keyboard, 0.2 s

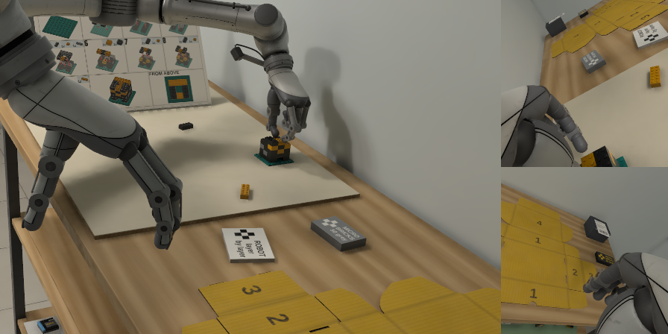R -116 318 599, 0 100 0, 100 0 -2, 104, tips 9 -10 133, 25 112 135, 7 113 135, -11 113 131. L 107 535 1432, -5 99 -11, -55 6 84, 9, tips 17 -33 122, 18 -69 124, 7 -48 75, -11 -44 68. Base. Camera 598, 3 39 92, 100 -8 0

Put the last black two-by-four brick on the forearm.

L> r13 middle 0 1 2 ring 0 0 2
